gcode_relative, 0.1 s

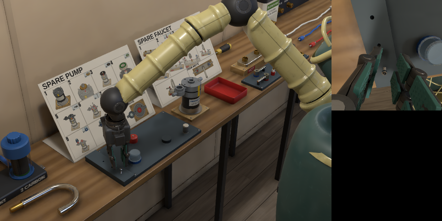R 712 139 926, 0 0 -100, -69 -72 0, 26. Camera 28 1120 1910, 38 -74 -55, -89 -46 0

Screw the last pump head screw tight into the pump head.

G91 G1 X-0.3 Y-0.3 Z-4.6
